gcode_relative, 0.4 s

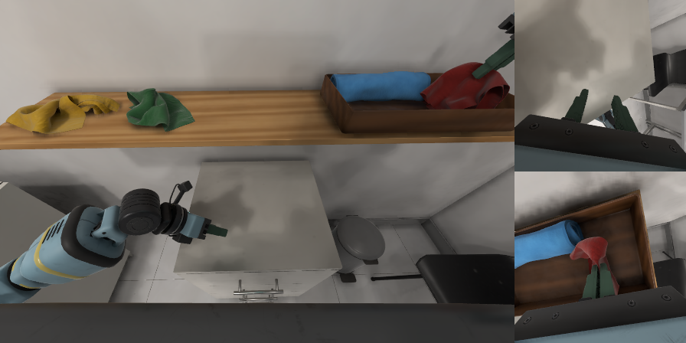R 621 -520 1175, 26 6 -96, 1 -100 -6, 3. L 386 116 838, 14 -58 -80, -43 -77 48, 43. Base. Head 0 49. Camera 186 0 1323, 66 0 -75, 0 -100 0

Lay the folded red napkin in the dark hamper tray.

T1 G91 G1 X3.3 Y-24.2 Z-30.8 A-0.2 B0.0 C0.0 S3.3
